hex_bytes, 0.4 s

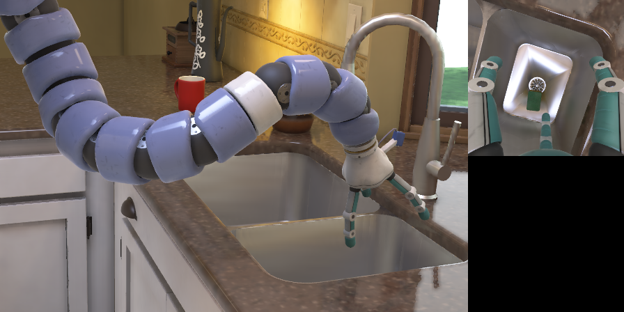R 292 521 1340, 35 90 25, 17 20 -96, 142, tips 0 -81 147, 70 40 147, -70 40 147. Camera 798, 1 30 95, 100 -4 0

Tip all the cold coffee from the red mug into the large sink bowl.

6524B881E8A77F46F329D8008468097997CA80D8677CA80D
